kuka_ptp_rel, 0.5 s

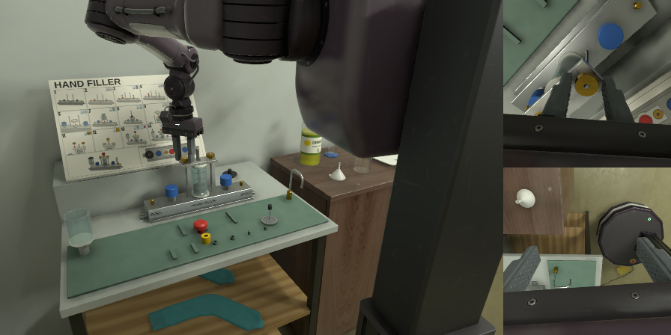R joints 152 58 -147 115 -78 26 -151, 420 -332 363, -1 0 -100, -96 -26 1, 110. L joints 95 42 -116 79 -69 8 -92, 549 283 172, 0 0 -100, 64 77 0, 34. Torso joints 842. Camera -404 382 531, 88 -28 -39, -31 -95 1

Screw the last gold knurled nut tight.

R: PTP_REL {A1 0.07, A2 0.00, A3 0.02, A4 -0.02, A5 -0.08, A6 0.06, A7 -0.04}
L: PTP_REL {A1 -3.91, A2 0.81, A3 6.77, A4 -1.13, A5 -3.83, A6 -3.22, A7 57.49}
